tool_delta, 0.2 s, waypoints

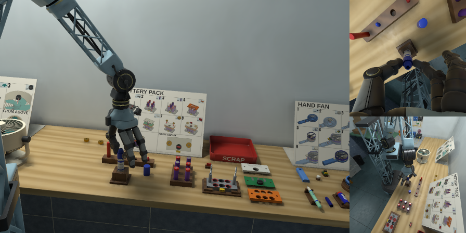R -169 530 1010, 0 100 -1, 77 -1 -64, 22, tips 0 -23 175, 30 95 176, 0 22 178, -30 94 176. Camera 654, 2 35 94, 100 -6 0

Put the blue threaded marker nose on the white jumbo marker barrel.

R500500502501499552485t500510496i500501500m500484495r500500500
